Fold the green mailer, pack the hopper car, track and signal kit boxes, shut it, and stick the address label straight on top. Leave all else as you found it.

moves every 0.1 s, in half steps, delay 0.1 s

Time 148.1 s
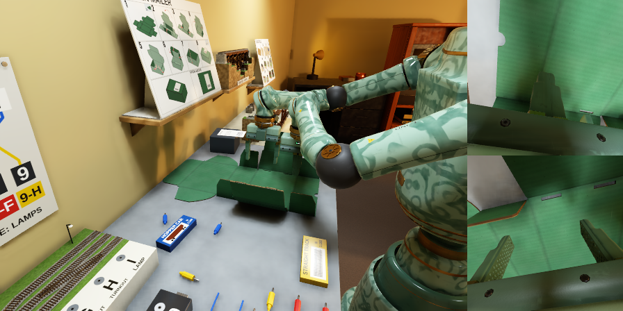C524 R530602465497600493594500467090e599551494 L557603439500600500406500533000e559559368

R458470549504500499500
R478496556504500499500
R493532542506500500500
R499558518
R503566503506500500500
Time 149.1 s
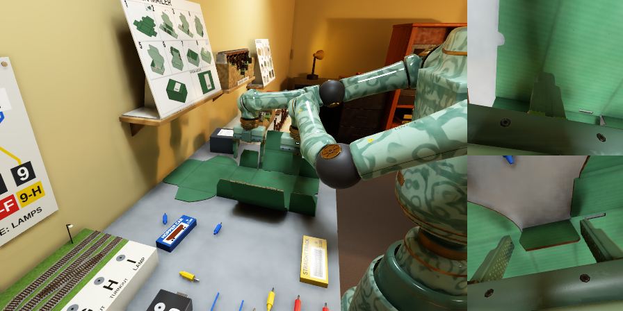C524 R521608478501600500594499467090e592546485 L557603440500600500406500533000e559559368

R495500474498500501500 L521504493499500502540
R493502450493500502500 L541508488501500504540
R513502445493500502500 L547512486503500505540
R537504454493500502489 L543516487503500505530
R552508469493502502500 L536526491
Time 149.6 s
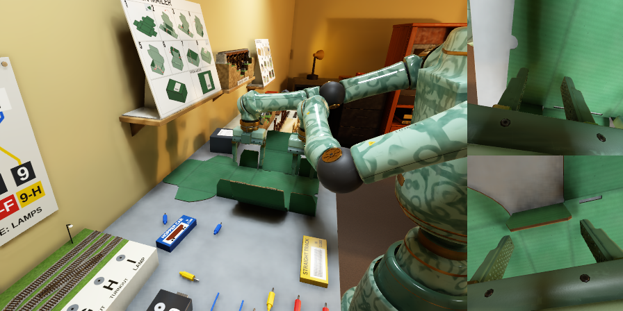C524 R521609470499600497594499467090e593548483 L563605437498600501406497533045e559561366

R557512474493502502500 L527532493501500504500
R553516479493500502500 L518534495501500504500
R544520483494500500500 L509530496501500504500
R527524491 L505526497e516522496
R511526497496500499500 L502520499
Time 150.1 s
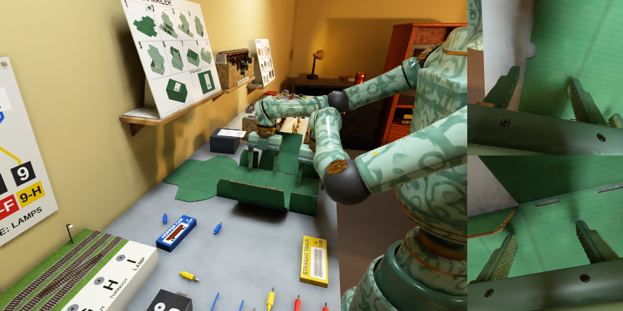C524 R533612463496600491594500466079e603558494 L569613436494600502406493533066e563566364

R502524501 L501514498
R500520500500500500500 L500508500
R500516500
hold
hold
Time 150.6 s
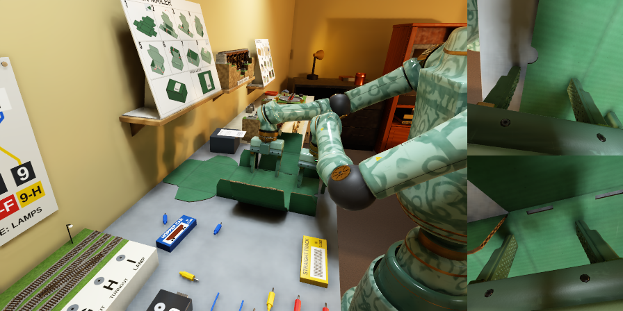C524 R535616462497599490594500466079e604560493 L570615436493600502406493533065e564569364

R500518500 L494504500
R498520499 L489502503
R502520499 L482500504
R505520497 L480500505
L484498504
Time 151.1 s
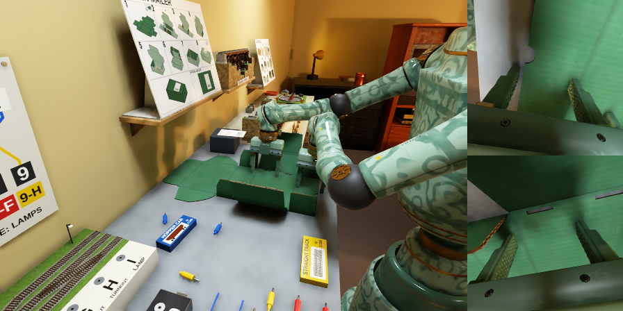C524 R535616462497599490594500466079e604560493 L568615436494600502406494533066e564568364

L489496503
L489486503501500502500
L487474503
L482464505
L477458508
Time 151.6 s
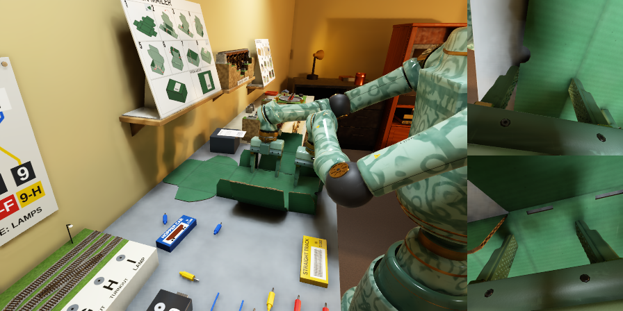C524 R535616462497599490594500466079e604560493 L567613436495600502406494534069e563567364

L468452512501500504507
L466458511
L491480504504498507500
L519508493505498512500
L532534490e518532486
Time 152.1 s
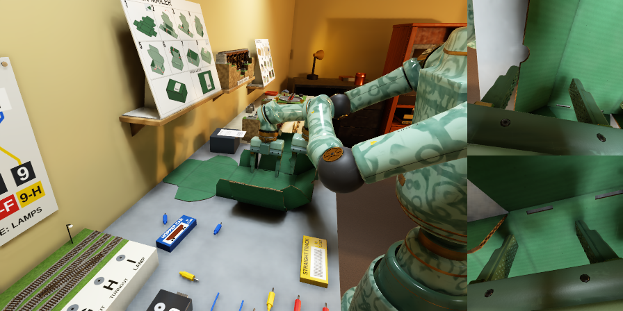C524 R535616462497599490594500466079e604560493 L564603437494600502406493534066e559561366

L525546492e525538490
L511544497
L498536499
L491518502503500505500
L488500505505500512500
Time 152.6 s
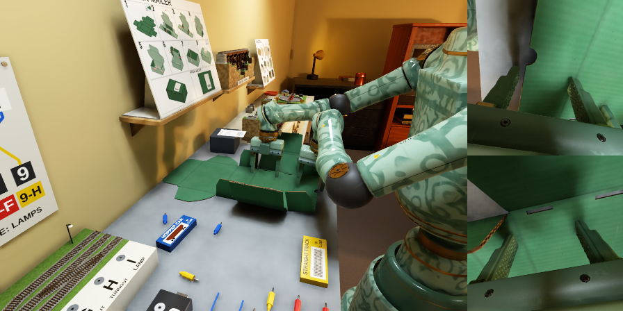C524 R535616462497599490594500466079e604560494 L568614436490599504406489533066e563568363

L487474503507500521500
L485454502509500527496
L481448503511500530500
L478450506510500525486
L471460509
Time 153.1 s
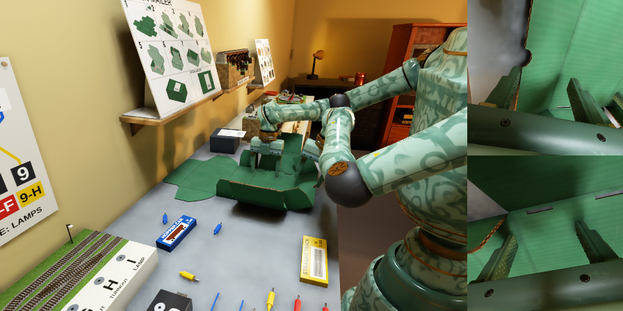C524 R535616462497599490594500466079e604560493 L565607436471595511410469532063e562566363

L468472512499500498486
L468484512492500483500
L468494510488500474484
L473502509490500468500
L480508505490498468486e500494515
